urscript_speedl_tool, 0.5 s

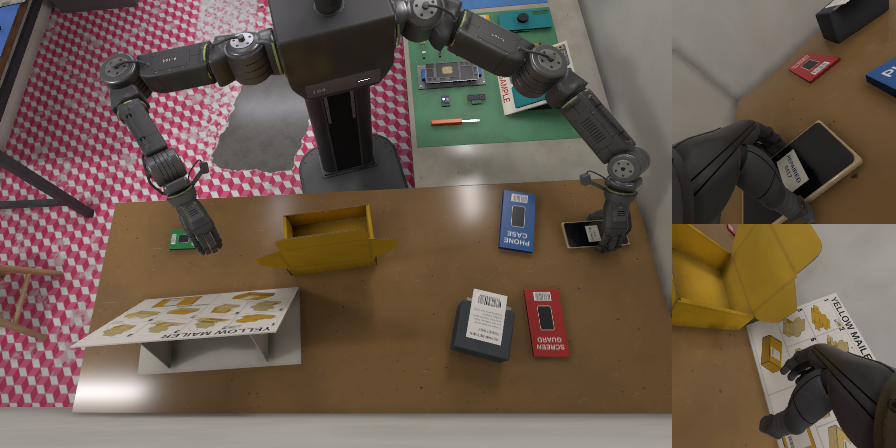R -409 942 364, -12 98 -18, 60 -7 -79, 55, tips 13 5 104, 18 73 105, 3 73 105, -11 74 102, -23 76 91. L 546 1077 383, -7 100 -3, -3 3 100, 71, tips 13 6 104, 17 -78 105, 4 -77 105, -10 -79 102, -23 -53 92. Base. Camera 1089, -10 92 38, 99 11 0

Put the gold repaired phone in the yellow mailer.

speedl(in_tool([0.000, 0.000, 0.000, 0.00, 0.00, 0.00]), a=5) # right
rq_move(80) # right
set_thumb([0.000, 0.000, 0.000]) # right
set_index([0.000, 0.000, 0.000]) # right
set_middle([0.000, 0.000, 0.000]) # right
set_ring([0.000, 0.000, 0.000]) # right
set_little([0.000, 0.000, 0.000]) # right
speedl(in_tool([0.000, 0.000, 0.000, 0.00, 0.00, 0.00]), a=5) # left
rq_move(86) # left
set_thumb([0.000, -0.033, 0.004]) # left
set_index([0.000, 0.019, 0.002]) # left
set_middle([0.000, 0.001, 0.001]) # left
set_ring([0.000, 0.007, 0.000]) # left
set_little([0.000, -0.046, 0.000]) # left
set_base([0.000, 0.000, 0.000])
